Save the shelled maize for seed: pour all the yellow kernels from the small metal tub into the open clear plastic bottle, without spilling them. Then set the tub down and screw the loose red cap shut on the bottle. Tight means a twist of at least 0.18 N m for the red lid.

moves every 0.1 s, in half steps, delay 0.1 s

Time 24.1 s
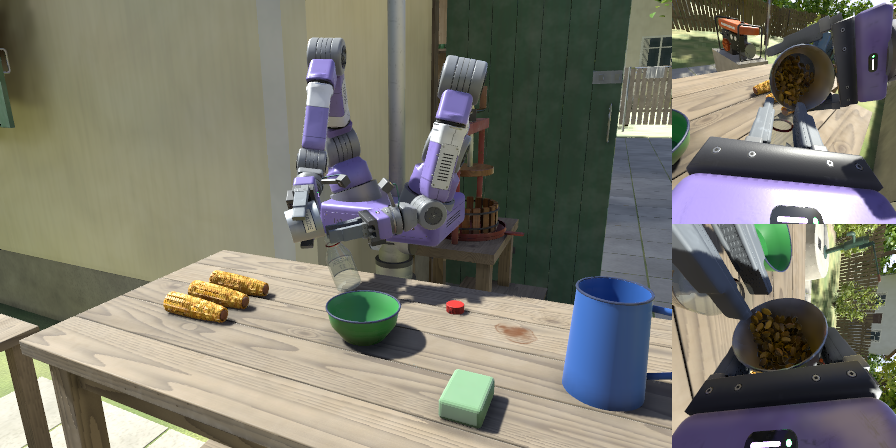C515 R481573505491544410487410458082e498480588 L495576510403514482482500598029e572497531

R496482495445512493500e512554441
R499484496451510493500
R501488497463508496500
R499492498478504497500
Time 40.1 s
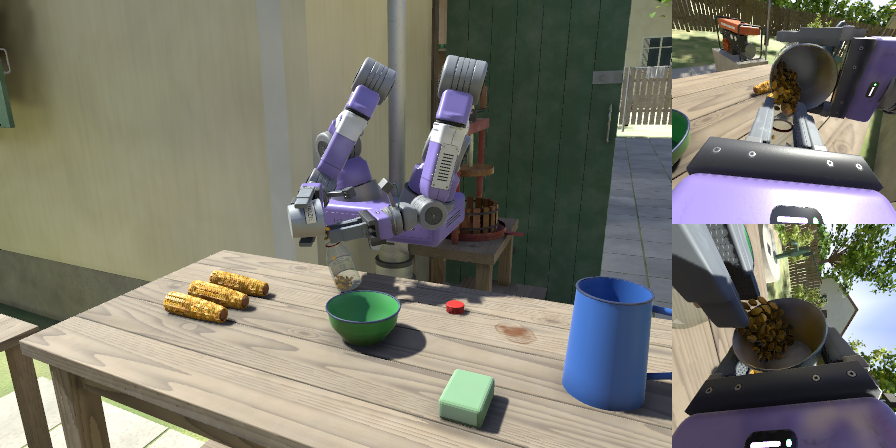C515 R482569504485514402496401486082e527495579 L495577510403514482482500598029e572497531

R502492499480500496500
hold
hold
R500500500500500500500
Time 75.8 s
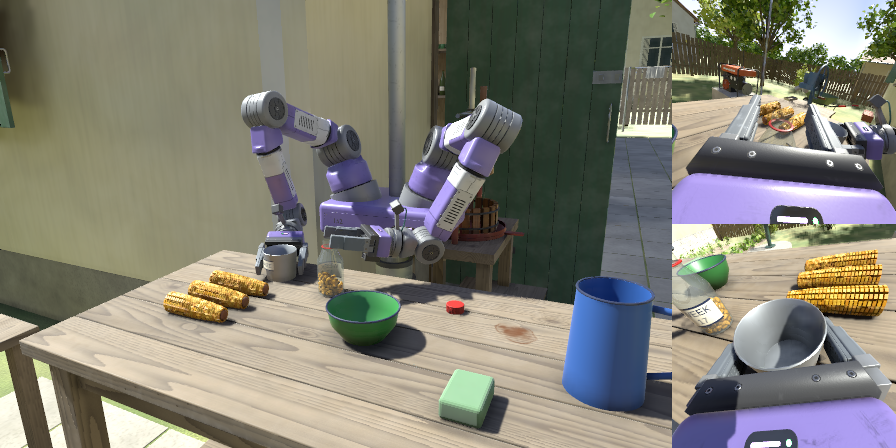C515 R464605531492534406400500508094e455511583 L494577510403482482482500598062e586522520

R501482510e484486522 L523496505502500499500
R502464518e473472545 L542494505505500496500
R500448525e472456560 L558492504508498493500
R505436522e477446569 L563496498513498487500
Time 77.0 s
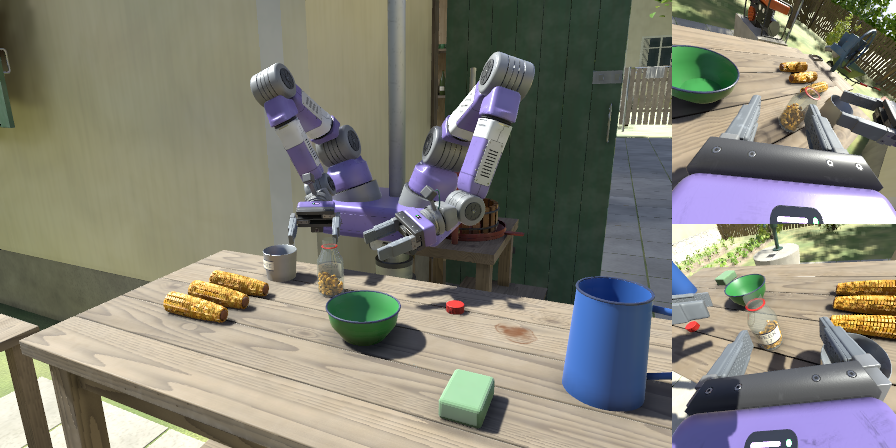C515 R490587527493534406400500507094e463498585 L520583501410533471462473588062e597494535

R545550483e525558443 L535518473524486471500
R527538491e513542464 L536518475524486471500
R512518498e505520484 L539516479524486471500
Re501504496 L539516479524486471500
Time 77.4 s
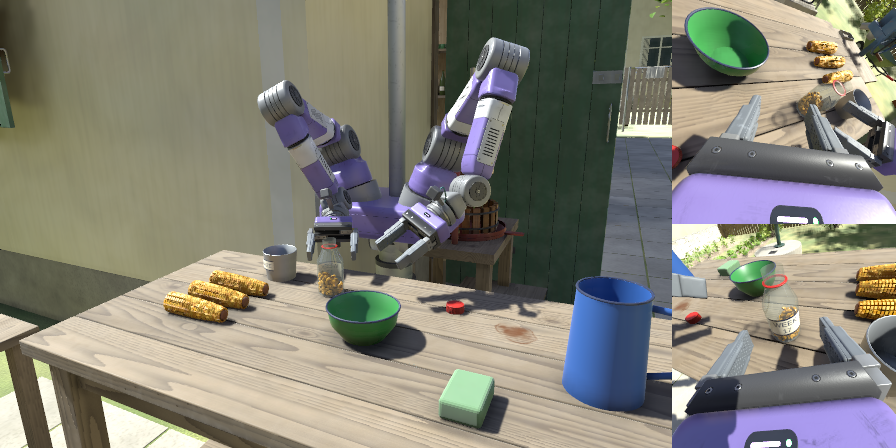C515 R497595525493534406400499507094e467508576 L528587496423557471447467578062e596487541

L539516479524486471500
R499500498 L539516477524484471500
L539516477523482469500
R500500500 L539516479523482469500
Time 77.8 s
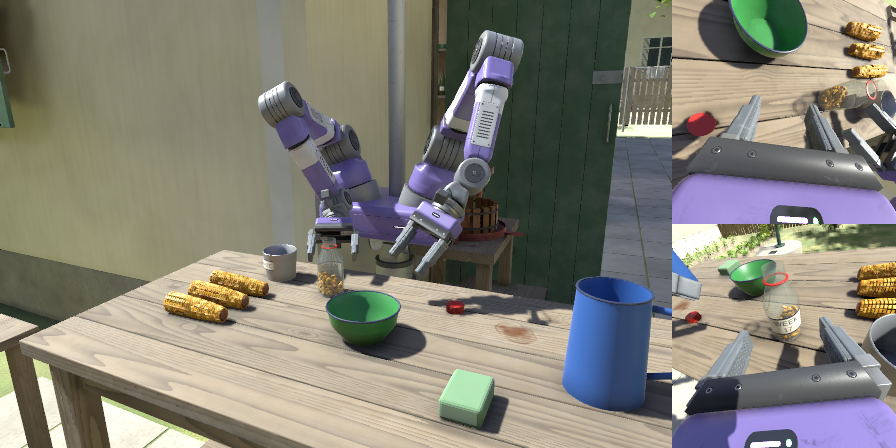C515 R497595525493534406400500507094e467508576 L537590491441577475431468565062e592484544

L539514479522482472500
L540514480522482472500
L542514480522482470500
L542514480521482468500
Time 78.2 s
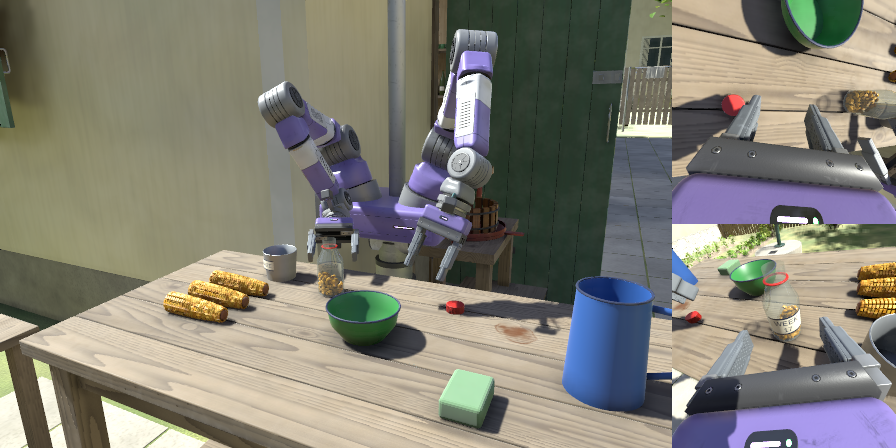C515 R497595525493534406400500507094e467508576 L545593487459590481419474553062e581482544

L542514480521482468500
L542512480519482468500
L542510482519482468500
L539508483518484471500
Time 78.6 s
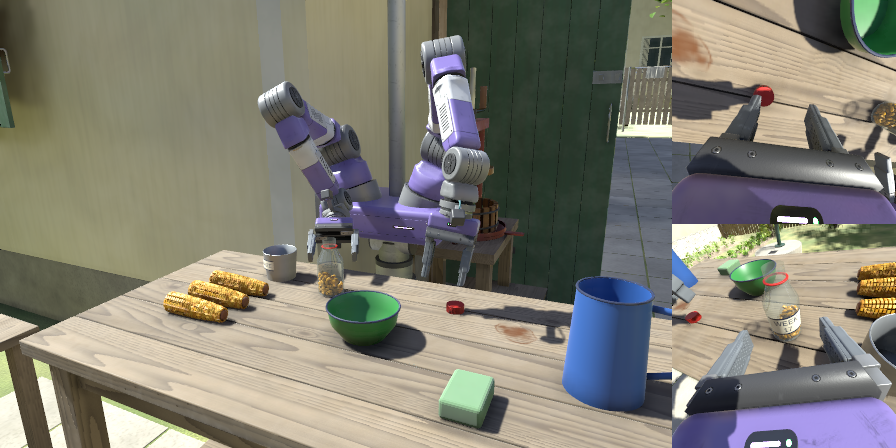C515 R497595525493534406400500507094e467508576 L554595482484598492408488538062e564486543

L531508485513488477500
L520506491507492483500
L509504497
hold
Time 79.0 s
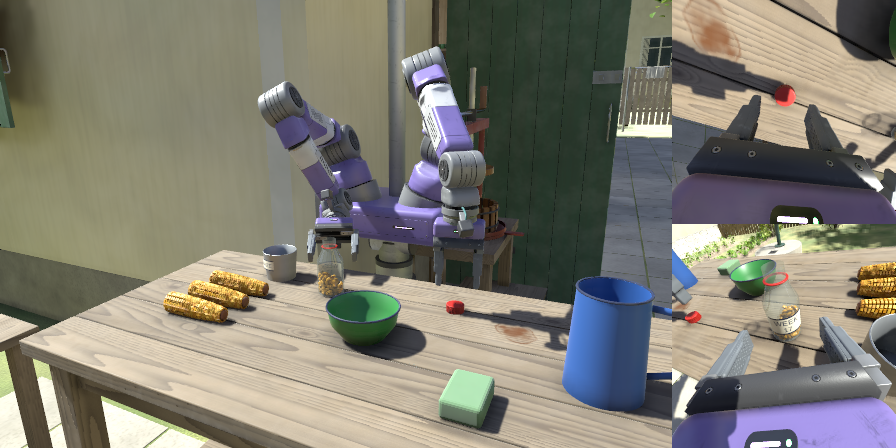C515 R497595525493534406400500507094e467508576 L560597480500600500405500530062e554492540

L500500500
hold
R500502494500498500489 L498504501500500500494
R499508479 L496516501
R497514465 L494532502
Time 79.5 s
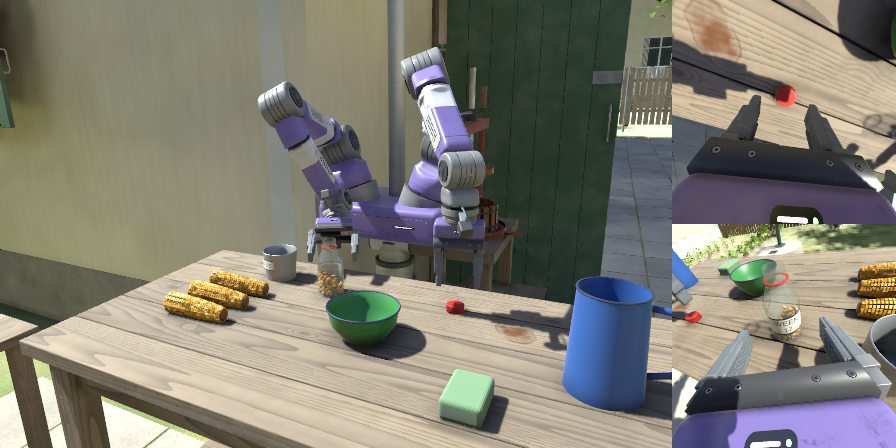C515 R497596524494534406400500506094e467508576 L560597480500600499405500530062e553493539

R497518454 L496542501
R496518449 L499544503
R496514451e509510491 L500540500
R496512457e511508490 L500532500
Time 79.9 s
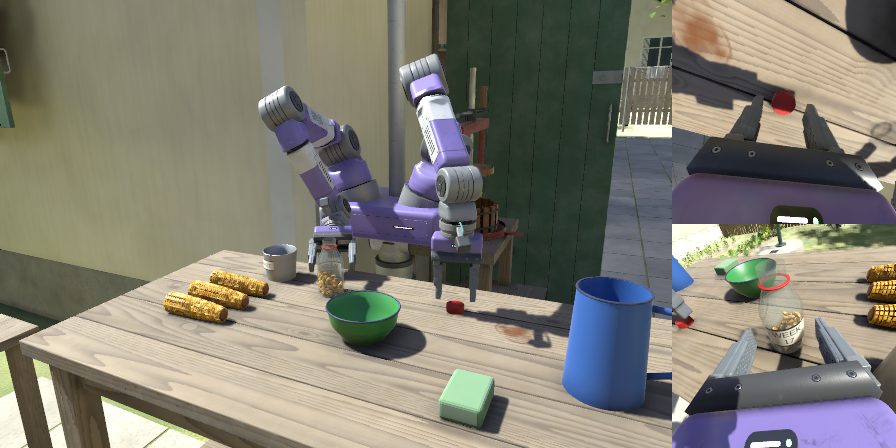C515 R496599513494534406400500506083e468511574 L559606480500600500405500530056e552498536

R497510461 L500520500
R499506466 L500512500
R500504475 L500506500
R501502483
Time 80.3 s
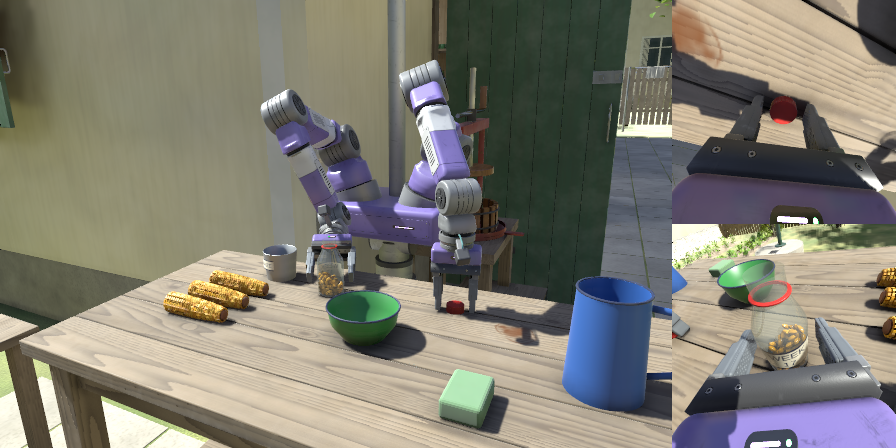C515 R495601505494534406400500506083e469513572 L559610480500600500405500530056e552500535

hold
R499500498
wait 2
R500500500500500500496 L500500500500500500496
hold
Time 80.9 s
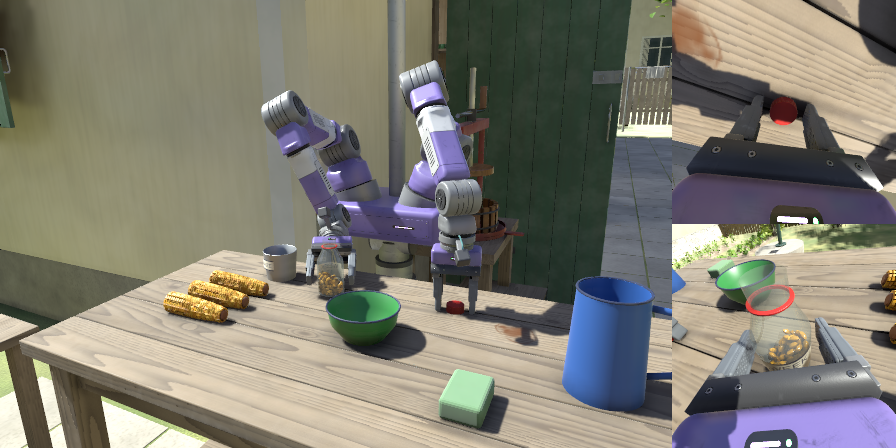C515 R495602504494534406400500506083e469513572 L559610480500600500405500530056e552500535

hold
hold
R500500500500500500496
L500500500500500500496
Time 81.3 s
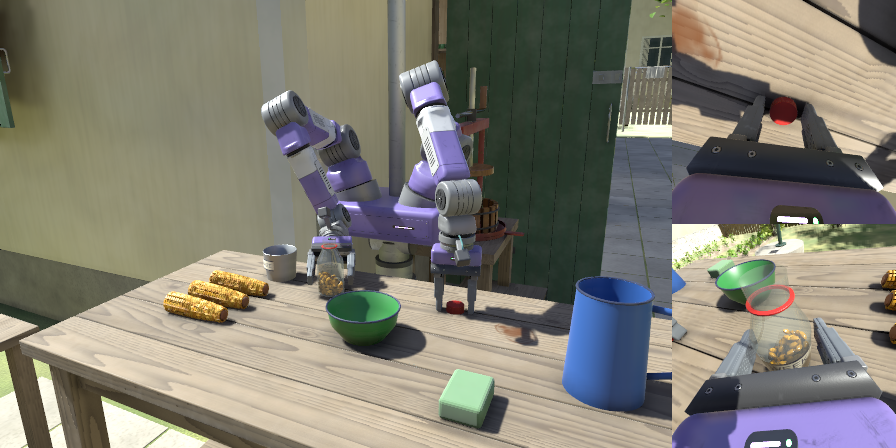C515 R495602504494534406400500506075e469513572 L559610480500600500405500530052e552500535

R500500500500500500496
L500500500500500500496
R500500500500500500496
L500500500500500500496
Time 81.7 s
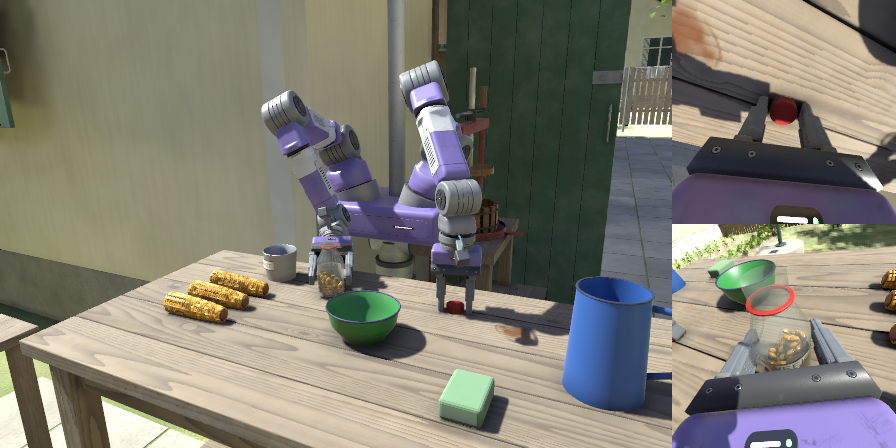C515 R495602504494534406400500506067e469513572 L559610480500600500405500530044e552500535

R500500500500500500496
L500500500500500500496
R500500500500500500496
L500500500500500500496
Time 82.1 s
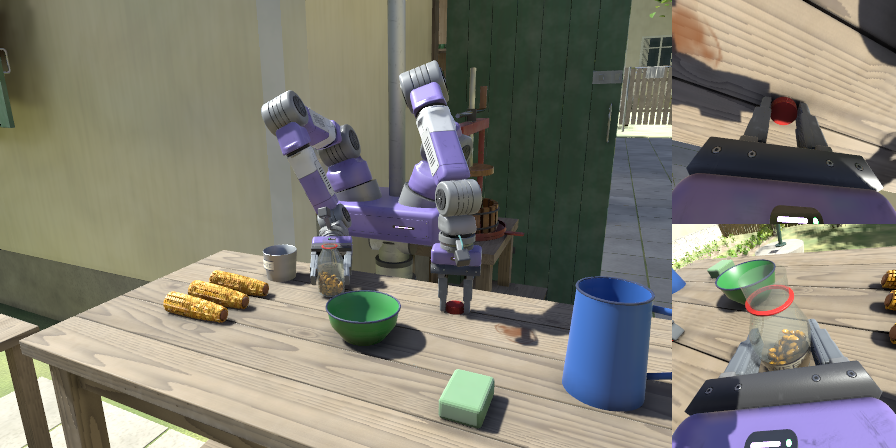C515 R495602504494534406400500506063e469513572 L559610480500600500405500530036e552500535

R500500500500500500496
hold
hold
L500500500500500500496
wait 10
L492480503500502500492
L485458507
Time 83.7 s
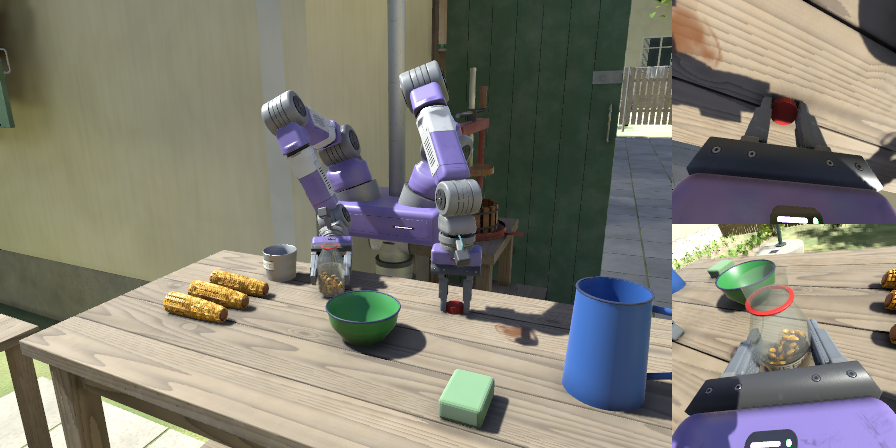C515 R495602504494534406400500506063e469513572 L558609480500600500405500531035e552499535

L477438512500504500500
L473428513502506499500
L471424514502506499500
L471424514500504500500
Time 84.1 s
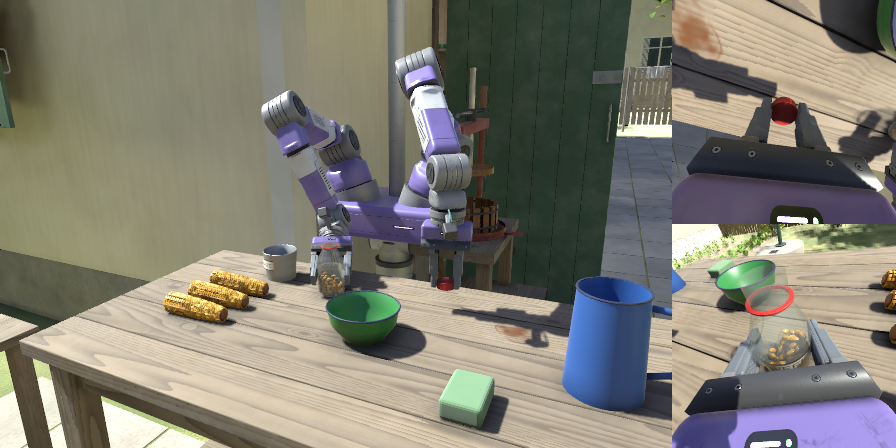C515 R495602504494534406400500506063e469513572 L554596483500600500406500534035e550493541

L463426516500506500500
L456428521502510499500
L444436527502512499500
L434446530500514500500
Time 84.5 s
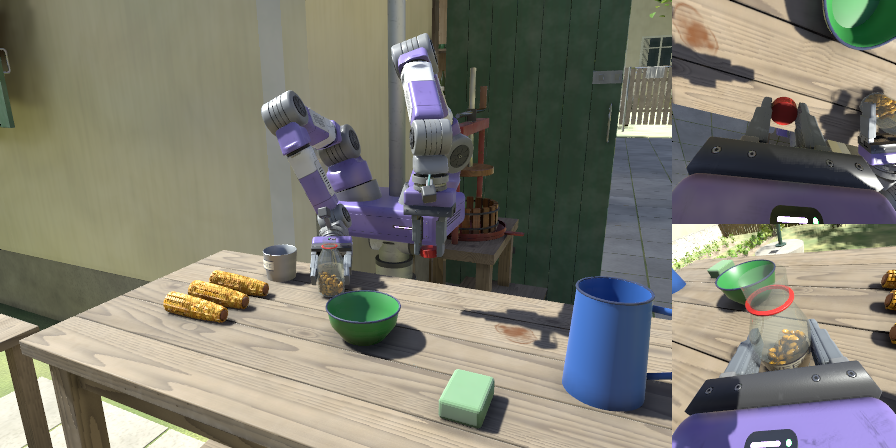C515 R495602504494534406400500506063e469513572 L545580487500600500408500539035e549484551

L422464537500518500500
L414478539500520500500
L411490542500522500500
L409496543500522500500
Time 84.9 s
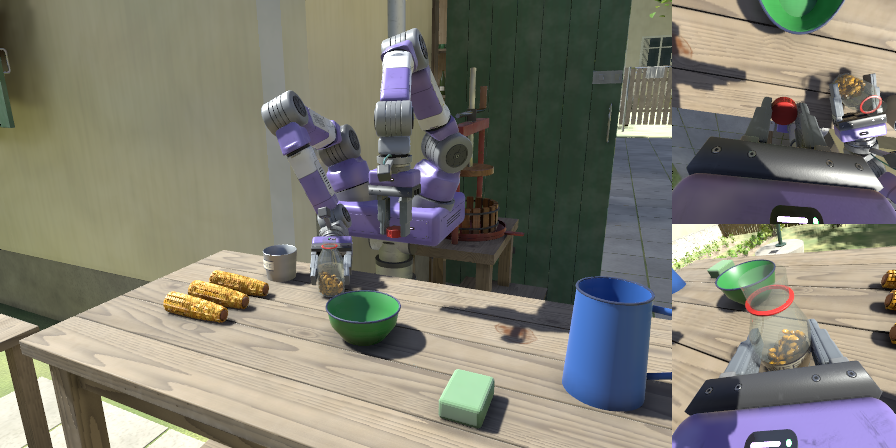C515 R495602504494534406400500506063e469513572 L525572496500600499416500554035e543480561

L411500542501520502500
L414502539501520502500
L422504537500518500500
L427506535500516500500
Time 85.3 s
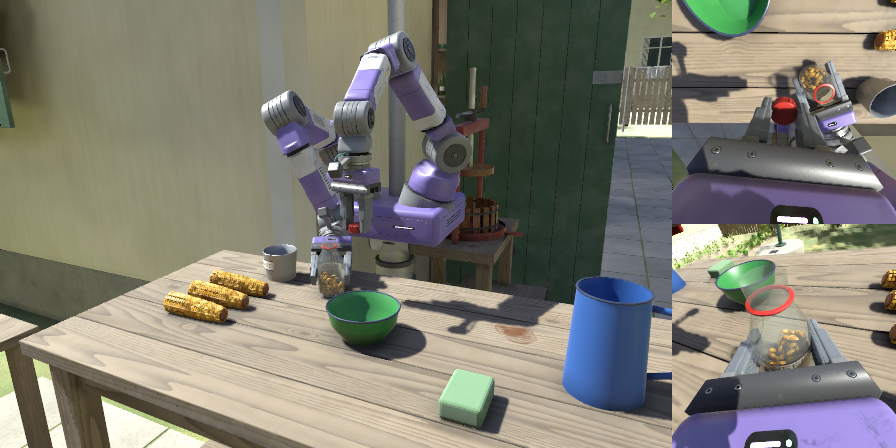C515 R495602504494534406400500506063e469513572 L506573505500600500425500566035e536482566

L436510530500514500500
L447514524500512500500
L469518515501508502500
L491518505
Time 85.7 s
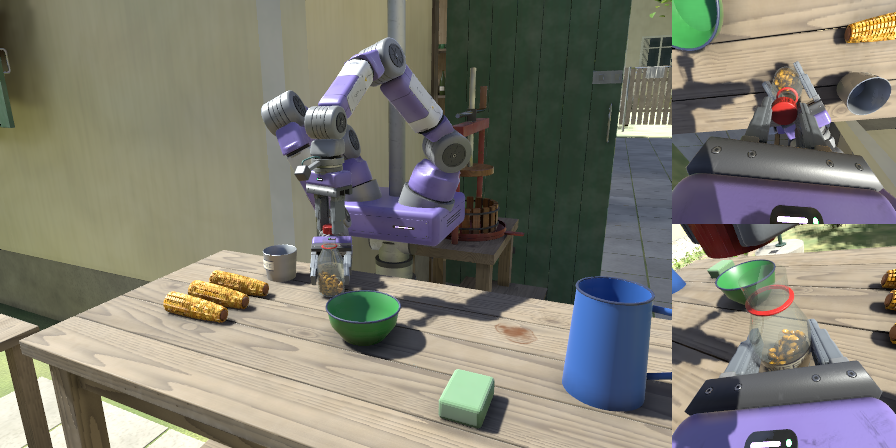C515 R495602504494534406400500506063e469513572 L495576510500600500431500572035e531485569

L501512497
hold
L500500500
hold
hold
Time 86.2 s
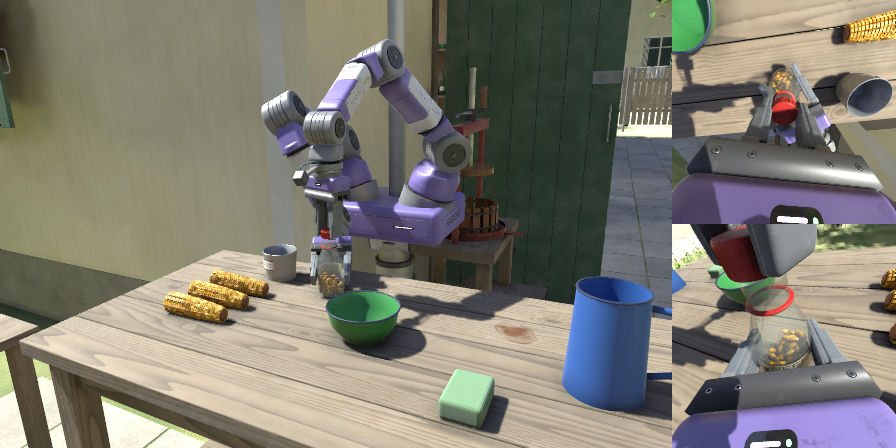C515 R495602504494534406400500506063e469513572 L495577510499600500431500572035e530485568

L501504502
L501508502
L501510502
L500510500
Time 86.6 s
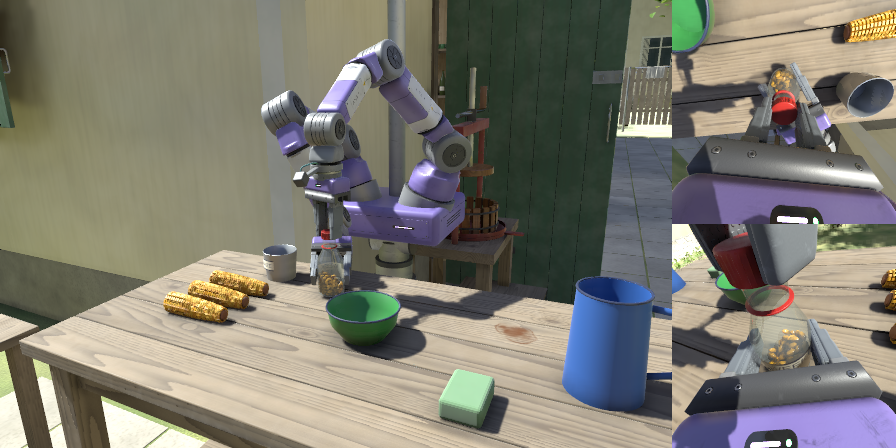C515 R495602504494534406400500506063e469513572 L495578511499600500431500572035e530486568

L500510500
L500500500
hold
hold
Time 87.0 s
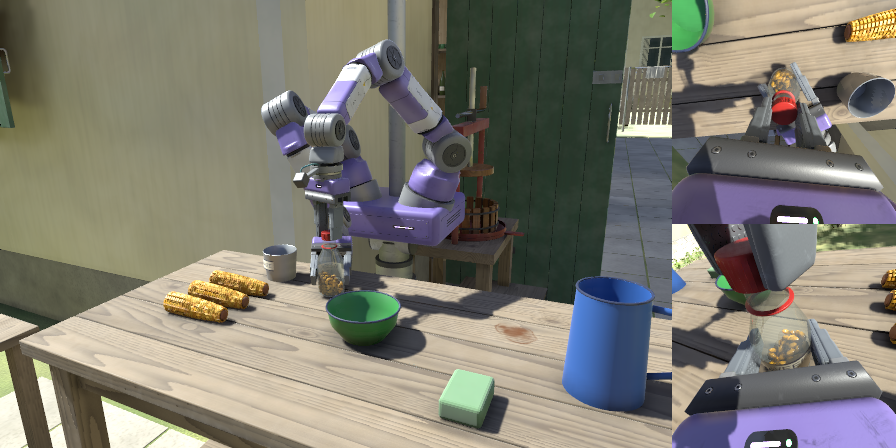C515 R495602504494534406400500506063e469514572 L495578511499600500431500572035e530486568

hold
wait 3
L497498499
hold
L497500499
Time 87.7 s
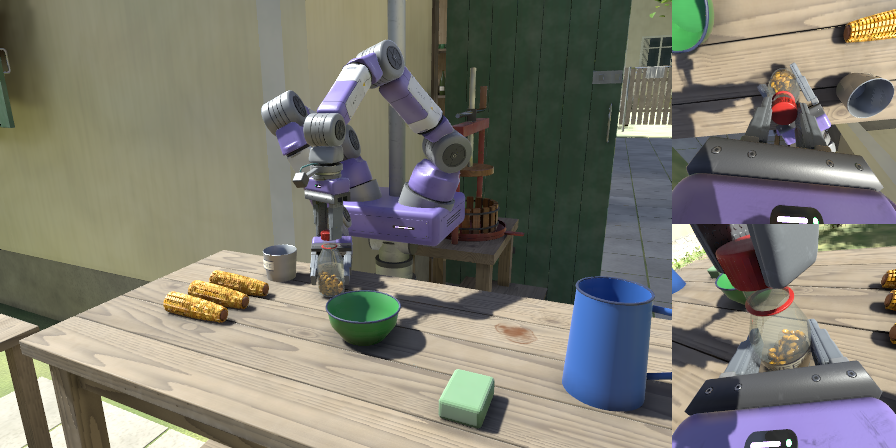C515 R495602504494534406400500506063e469513572 L495578510499600500431500572035e530486568

L499504498
L500506500
L500510500
L500514500
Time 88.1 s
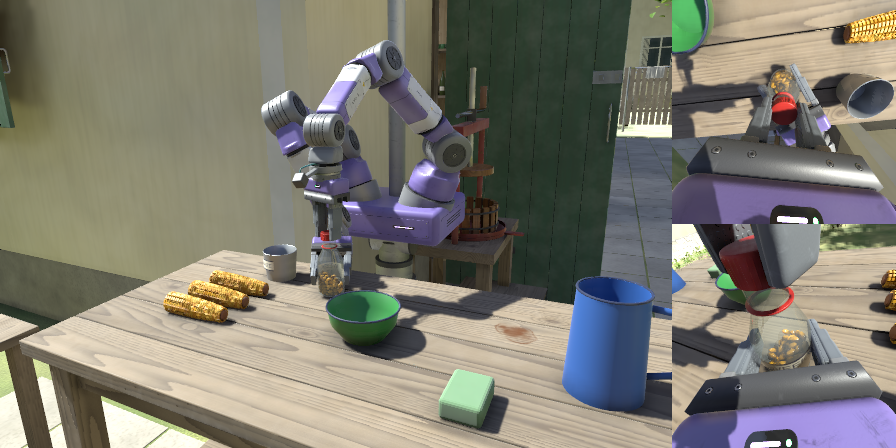C515 R495602504494534406400500506063e469513572 L495578510499600500431500572035e530486568

L500500500
hold
hold
hold
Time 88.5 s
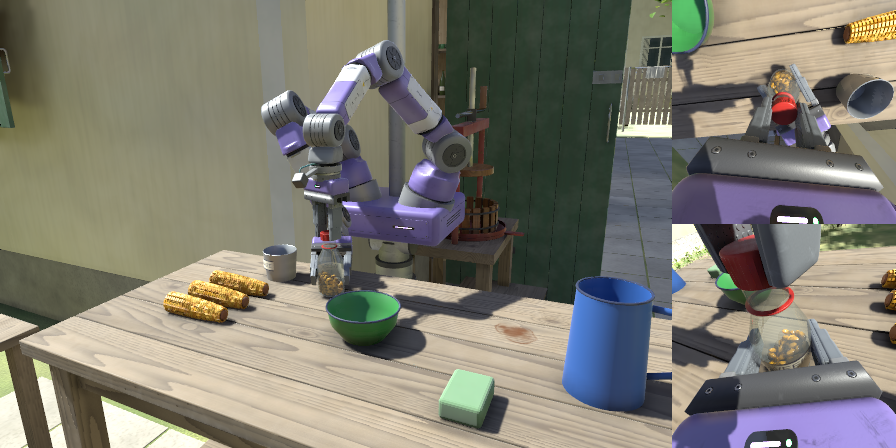C515 R495602504494534406400500506063e469513572 L495578510499600500431500572035e530486568

hold
hold
L500502500
L500504500
L500506500
hold
L500508500
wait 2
L500506500
L501506502
L503506501
L502506499
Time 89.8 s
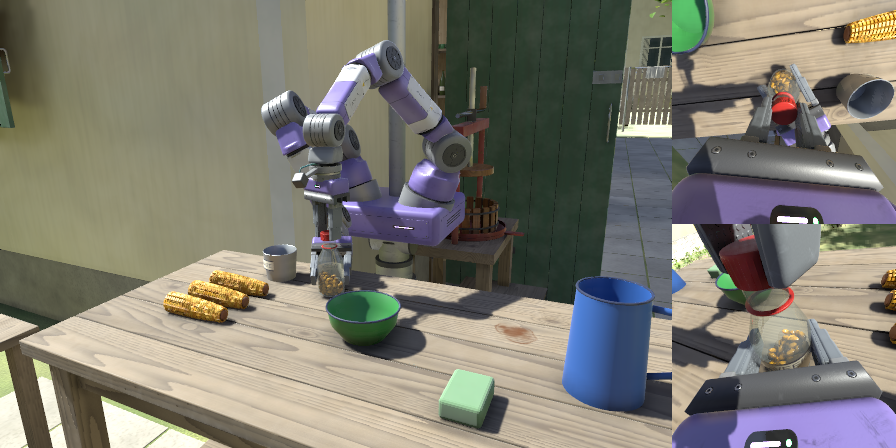C515 R495602504494534406400500506063e469513572 L495578510499600499431500572035e530486568

L501508497
hold
L499506498
L497506499
hold
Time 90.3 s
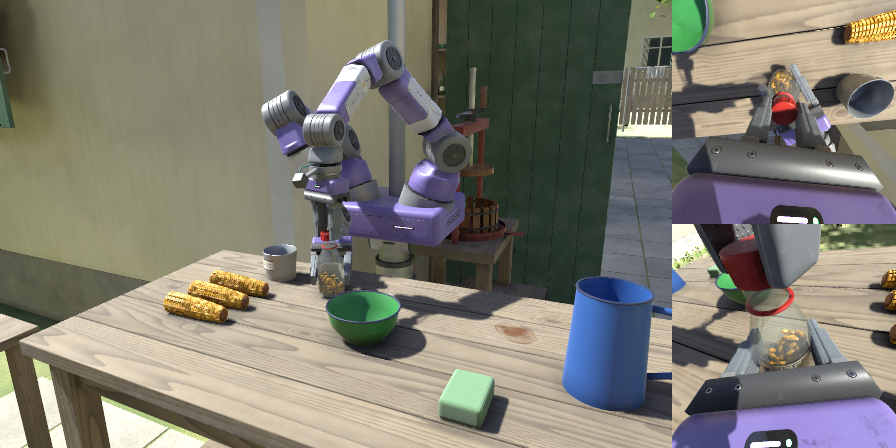C515 R495602504494535406400500506063e469513572 L495578510500600500431500572035e530486568

L497508499500500500500
L496506501
L497506503
L499506504
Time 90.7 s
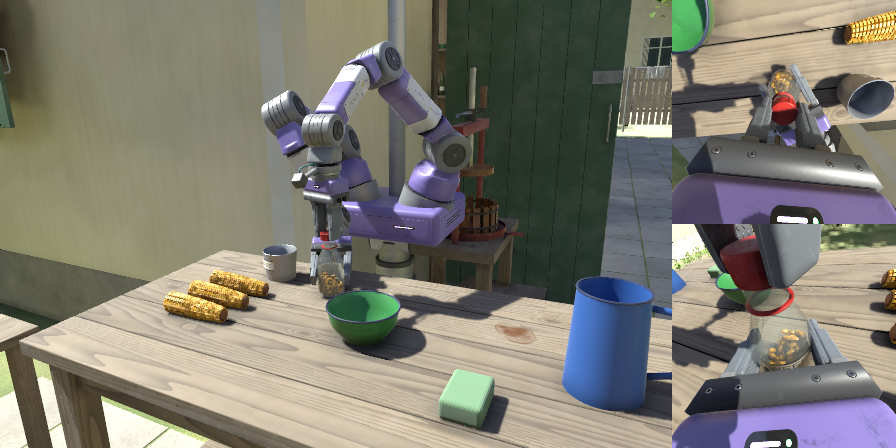C515 R495602504494534406400500506063e469514572 L495578510500600499431501572035e529486568

hold
L501506504
L502506506
L503508503
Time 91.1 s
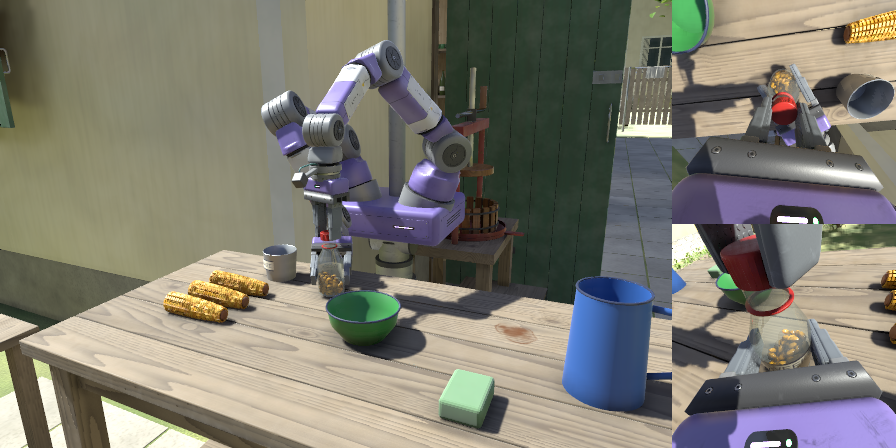C515 R495602504494534406400500506063e469514572 L495578510500600499431500572035e530486568

L505508503
L506508500
hold
L504508499
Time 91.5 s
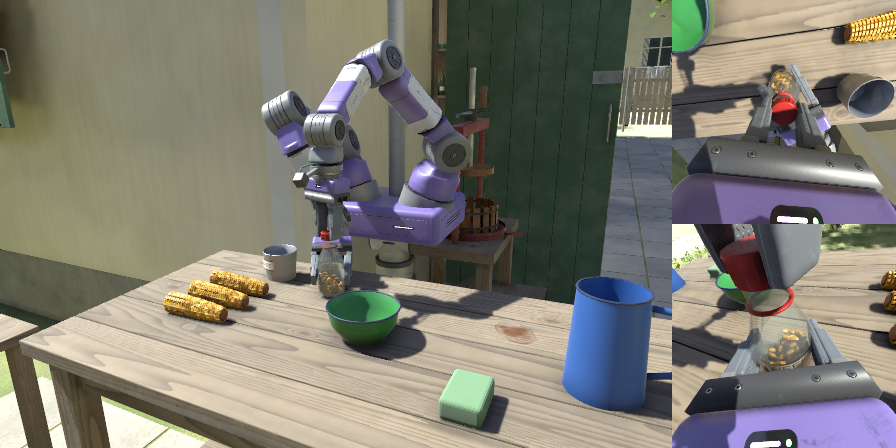C515 R495602504494534406400499506063e470513572 L495578510499600499431500572035e530486568

L503508497
L505506496
L503508495
hold
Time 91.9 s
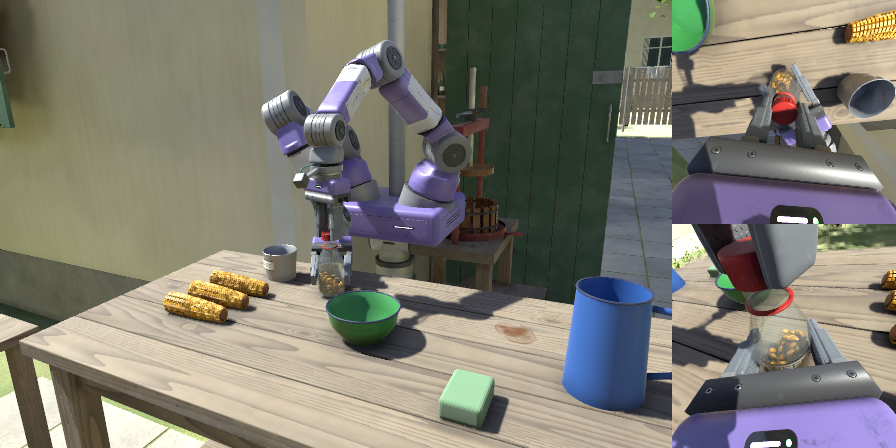C515 R495602504494535406400500506063e469513572 L496579510500600500431500572035e530486567

L500502500
hold
L500504500
L500506500
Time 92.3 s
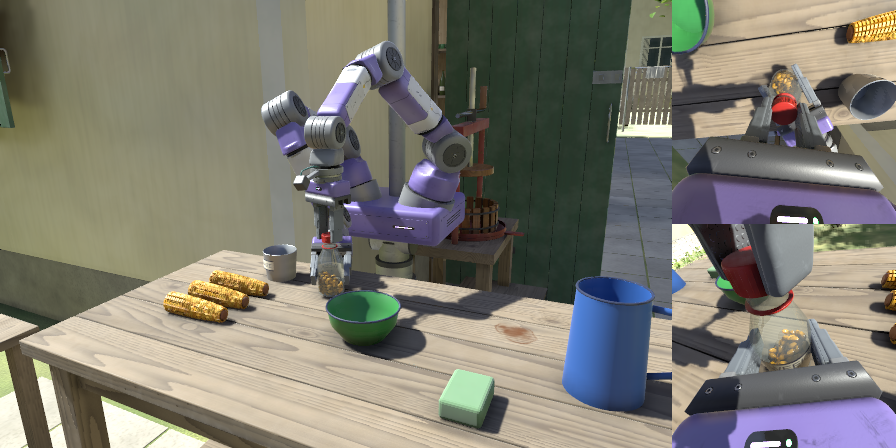C515 R495602504494534406400500506063e469513572 L496580510500600500431500572035e530486567

L500508500
L500506500
L502506499
R500500500500500500506 L502508499500500500500
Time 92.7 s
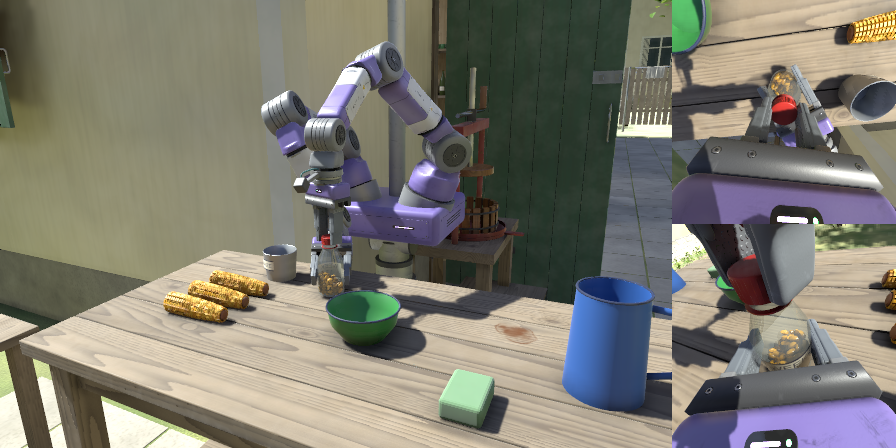C515 R495602504494535406400500506063e469513572 L495581510499600500431499572035e529487567

L500510500
L500510500502500499500
hold
L502508499
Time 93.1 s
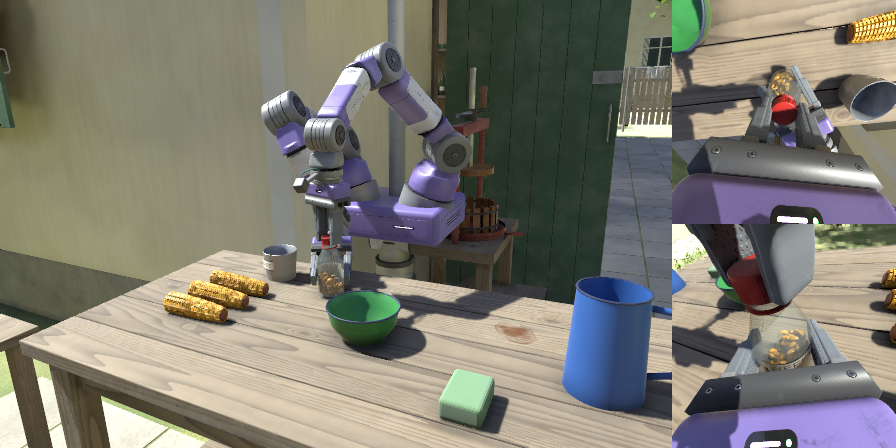C515 R495602504494535406400500506063e469513572 L495581510499600500431499572035e529487567

hold
L503506501
L500500500500500500500
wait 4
L500500500500504500500
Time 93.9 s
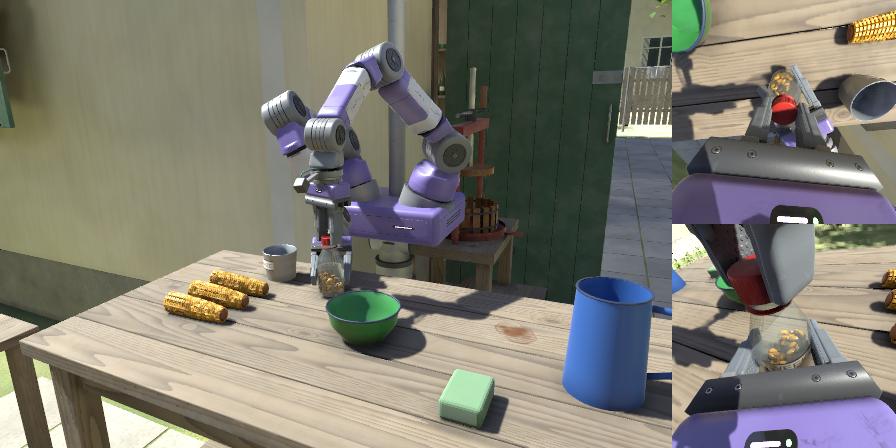C515 R495602504494535406400500506063e469513572 L495581510499600500431499572035e529487567

L500502500500526500500
L500504500500552500500
L500504500500574500500
L500504500500586500500
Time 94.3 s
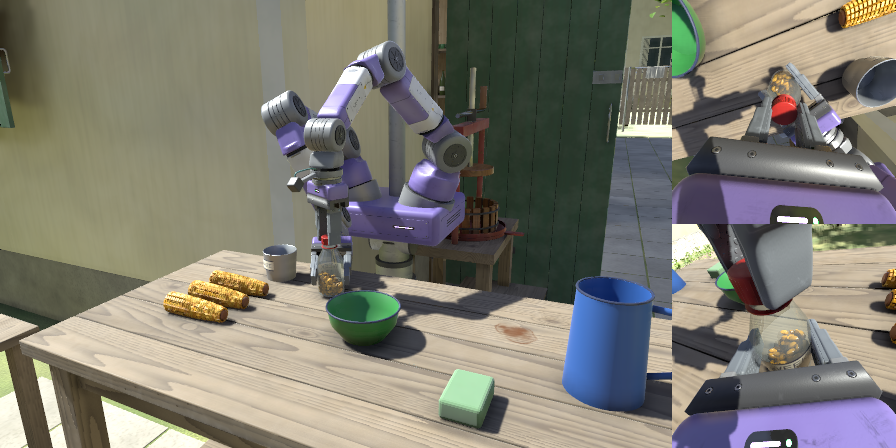C515 R495602504494535406400500506063e469514572 L495581510499600500460499591035e532486565

L502506499500592500500
L502506499502596499500
L501506497502596499500
L501506497499594498500
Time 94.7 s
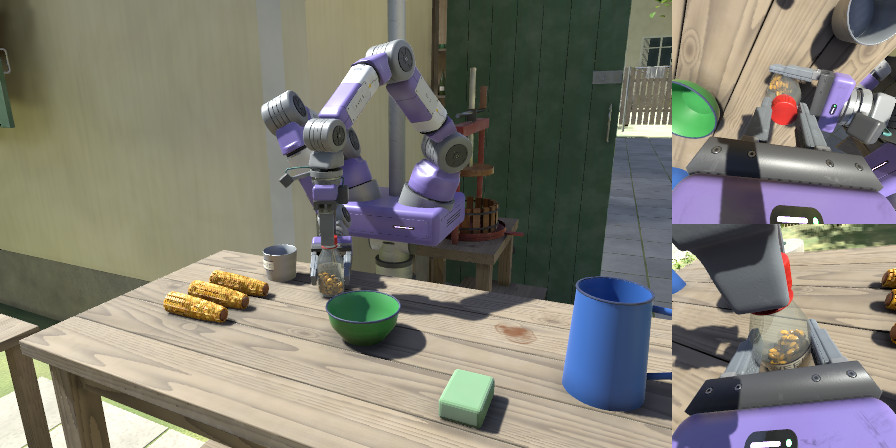C515 R495602504494535406400500506063e469513572 L495581510499600501528499596035e537485560

R500500500 L502506499499594498500
L502506499499596498500
L501504497499596498500
L501504497499594498500
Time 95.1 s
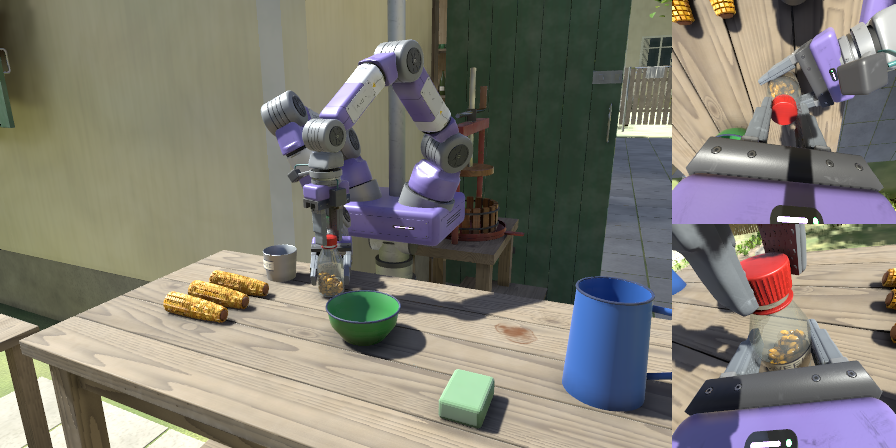C515 R495602504495535406400501506063e469514572 L495581510500600501579500562035e540485557

L501506497499594498500
L501506497499596498500
L501506497499596498500
L501504496499594498500
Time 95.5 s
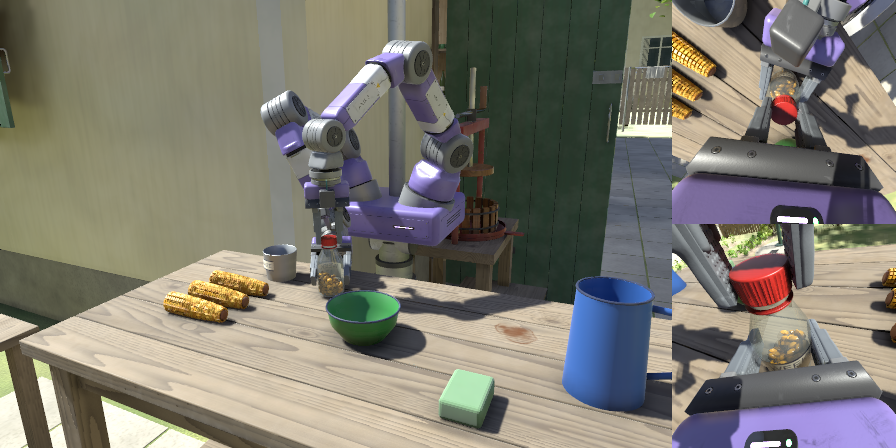C515 R495602504495535406400501506063e469514572 L495581510500600501599500487035e545486551

L501504496497594499500
L501504496497594499500
L501506497497596499500
L501506497497596499500
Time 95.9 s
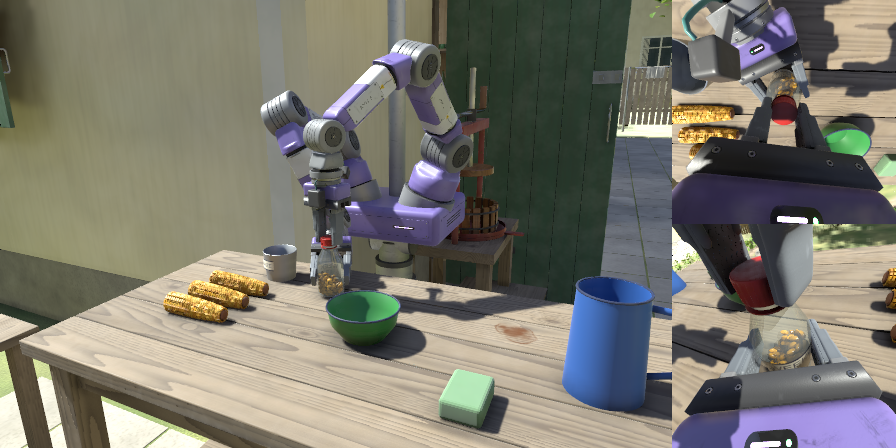C515 R495602503495535406400501506063e469514572 L495581510500600500567500426035e549487548

L499506496497594499500
L499504496497594499500
L499504496497596499500
L499506496498596501500
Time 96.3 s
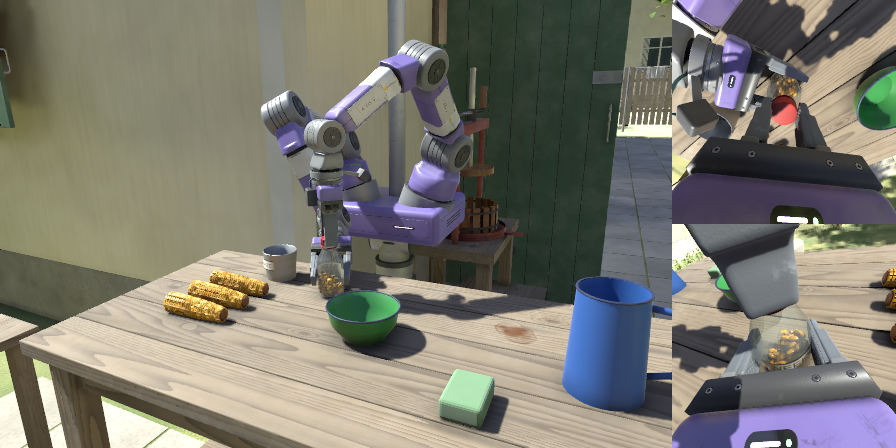C515 R495602503494535406400501506063e469514572 L495581510500600500511500401035e552488545

L499504498498590501500
L499504498498582501500
L497506499498572501500
L497504499498564501500
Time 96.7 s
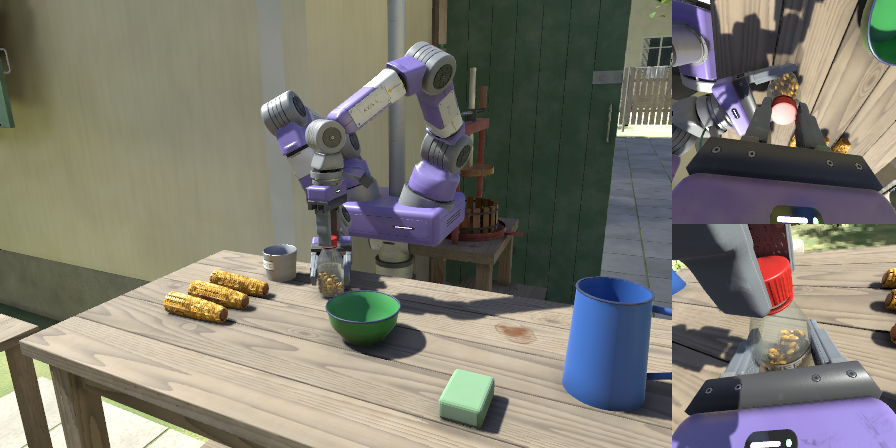C515 R495602504494535406400500506063e469514572 L495581510500600500445500417035e556490541

L497504499498554501500
L497504499498548501500
L499504498498542501500
L500506500498536501500
